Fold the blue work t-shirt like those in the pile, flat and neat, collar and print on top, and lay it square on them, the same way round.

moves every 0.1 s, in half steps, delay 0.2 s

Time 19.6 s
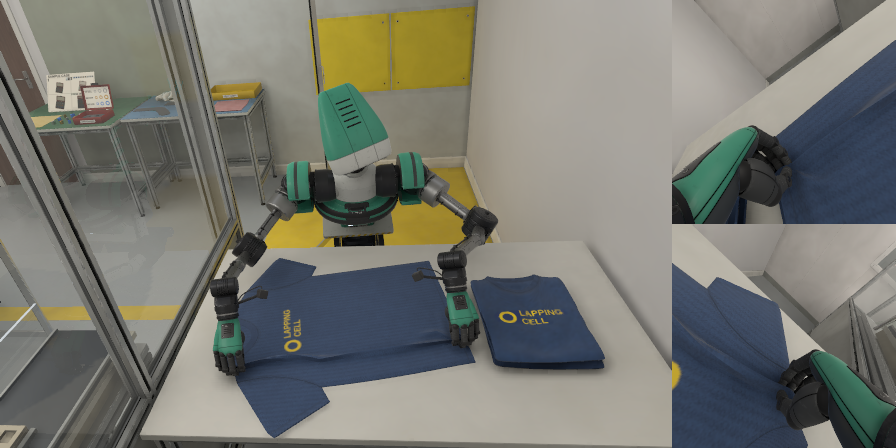C531 R411741467500600500508500400001t517546618i521562623m504563623r488565622l472567609e406715571 L560740479500600500492500600003t517456619i521440623m504436623r488437622l472435610e603709575

Ri500499500m500499501r500497500l500497500 Lt499505502r500503500
Rt500499501i500498500m500498500r500497500l500497500 Lt500502501i500501501m500501501l501502500
Lt501494498i500504499m500503500r500502500
Rt500503500i500497500m500498500 Lt501489496i500506498m500504499l500502500
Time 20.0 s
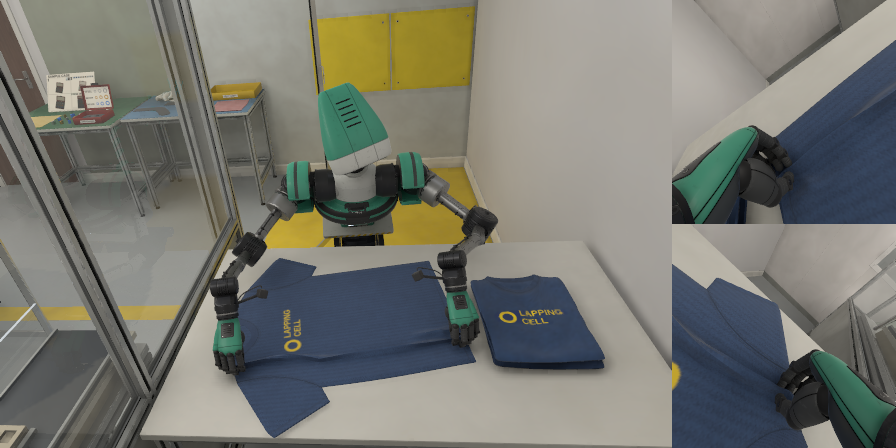C531 R411741467500600500508500400004t516542621i521561624m504562624r488560622l472562609e406715571 L560740479500600500492500600008t516461622i521440624m504437624r488440622l472438610e603709575

Rt501511496i500492498m500495499r500499500l500499500 Lt502484494i499509497m500506499r500502500
Rt502516492i499489496m500494498r500498500l500498500 Lt502483492i499511496m500505498l500502500
Rt502520490i499487495m500493498r500497500l500498500 Lt503477489i499515495m500507498
Rt503522489i499486495m501493498l500498500 Lt503477488i499516494r500502500l500502500
